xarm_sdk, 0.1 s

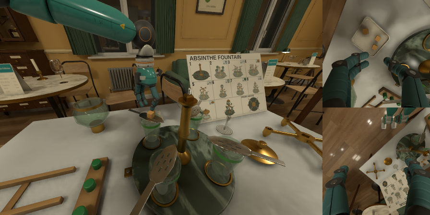R 350 -266 459, 0 0 -100, 0 100 0, 126, tips 0 -75 146, 12 74 147, -12 74 147. L 513 249 91, 0 0 -100, -30 -95 0, 33, tips 0 26 145, 12 -25 146, -12 -25 146. Base. Head 25 30. Camera 189 38 300, 79 37 -50, 42 -91 0
right.set_servo_cartesian([350.1, -265.6, 459.0, -179.8, 0.0, -180.0])
right.set_gripper_position(850)
right.move_thumb(0.0, -74.9, 145.6)
right.move_index(11.5, 73.6, 146.7)
right.move_middle(-11.5, 73.6, 146.7)
left.set_servo_cartesian([512.8, 248.9, 91.4, 180.0, 0.3, -17.5])
left.set_gripper_position(224)
left.move_thumb(0.0, 25.8, 145.5)
left.move_index(11.5, -24.7, 146.2)
left.move_middle(-11.5, -24.5, 146.5)
base.move(0.0, 0.0, 0.0)
head.move(25.0, 30.0)

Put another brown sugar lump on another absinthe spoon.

right.set_servo_cartesian([350.0, -265.6, 459.1, -179.8, 0.0, -180.0])
left.set_servo_cartesian([519.7, 253.2, 62.4, 180.3, -0.1, -19.4])
left.set_gripper_position(226)
left.move_index(11.5, -24.8, 146.1)
left.move_middle(-11.5, -24.9, 146.5)
base.move(0.0, -0.2, 0.0)
